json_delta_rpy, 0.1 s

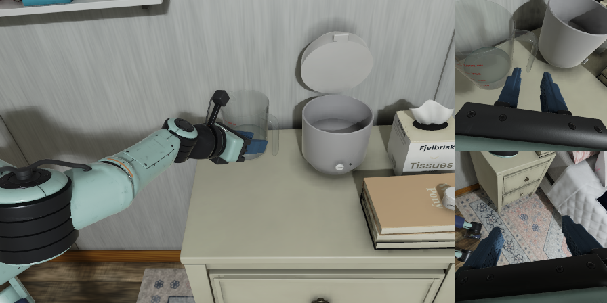R 346 -38 397, 11 74 -67, 87 25 42, 94. L 134 675 112, 0 85 -53, 100 0 0, 33. Camera 624 232 645, -61 46 -64, 66 75 -10

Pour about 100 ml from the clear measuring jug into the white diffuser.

{"left": {"position": {"x": 0.5, "y": 5.4, "z": -3.1}, "rotation": {"roll": 0.0, "pitch": 0.0, "yaw": 0.5}}}
